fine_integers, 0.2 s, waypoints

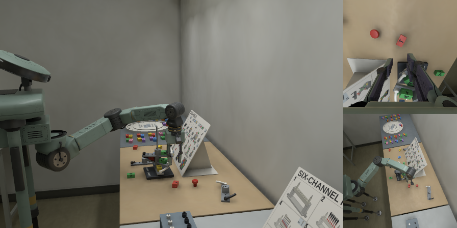R 761 -99 974, 2 12 -99, -99 15 0, 35. Base. Camera 252 -1384 1478, 35 91 -20, 93 -37 -2
76114,-9935,97429,-19830,23158,1154,3527,0,0,0

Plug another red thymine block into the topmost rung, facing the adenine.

75367,-12026,94929,-15510,25490,1359,3529,-43,56,-2
